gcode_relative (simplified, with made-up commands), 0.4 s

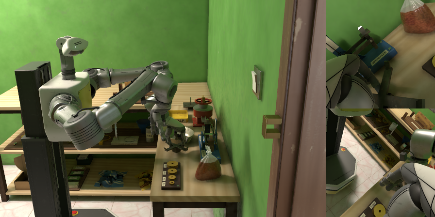R 489 -293 999, 4 -17 -98, -27 95 -17, 104, tips 9 -10 133, 26 112 135, 7 113 135, -11 43 72. L 561 -77 845, 0 0 -100, -99 14 0, 20, tips 14 -25 134, 16 -75 135, 7 -47 74, -11 -43 66. Base. Camera 568 -1561 1556, -4 94 -33, 100 4 -3

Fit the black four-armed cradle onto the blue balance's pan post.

T2 G91 G1 X28.4 Y25.3 Z51.0 A0.1 B0.0 C9.6 S5.0
T2 M100 (middle) 0.1 -0.1 -3.7
T2 M100 (ring) 0.0 -1.8 -4.0
